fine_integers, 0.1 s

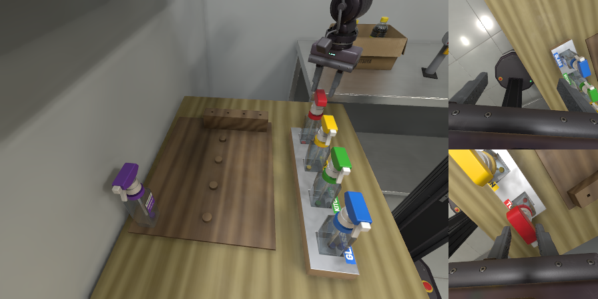R 116 -463 231, 0 0 -100, 6 -100 0, 38. L 441 -51 385, 0 0 -100, 0 -100 0, 110. Base. Camera 723 -284 562, -52 -49 -70, -67 74 -2
11631,-46330,23116,-31373,-910,18,3804,44114,-5098,38508,-31386,4,41,11000,0,0,0

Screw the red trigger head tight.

11650,-46237,22468,-30645,-6952,11,3804,44079,-5052,38523,-31383,5,22,11000,-15,-13,-1
